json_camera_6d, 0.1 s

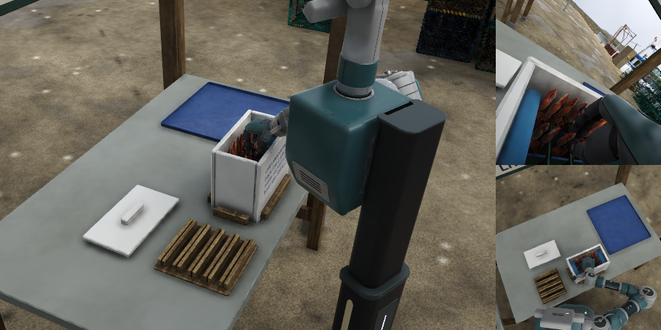R 14 -43 1597, -18 70 69, -71 -58 40, 5, tips 14 36 125, 24 56 125, 7 57 125, -10 41 58, -22 41 53. Base. Camera 1063, 4 -81 -58
{"arm": {"position": [0.014, -0.043, 1.597], "rotation": [-0.680, 0.419, -0.601, -0.710, -0.580, 0.399], "gripper": 0.005, "thumb": [0.014, 0.036, 0.125], "index": [0.024, 0.056, 0.125], "middle": [0.007, 0.057, 0.125], "ring": [-0.010, 0.041, 0.058], "little": [-0.022, 0.041, 0.053]}, "base": [0.000, 0.000, 0.000]}

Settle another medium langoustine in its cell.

{"arm": {"position": [0.013, -0.043, 1.595], "rotation": [-0.612, 0.454, -0.648, -0.767, -0.542, 0.344], "gripper": 0.000, "thumb": [0.015, 0.045, 0.122], "index": [0.023, 0.052, 0.124], "middle": [0.006, 0.053, 0.124], "ring": [-0.010, 0.042, 0.058], "little": [-0.021, 0.041, 0.053]}, "base": [0.000, 0.000, 0.000]}
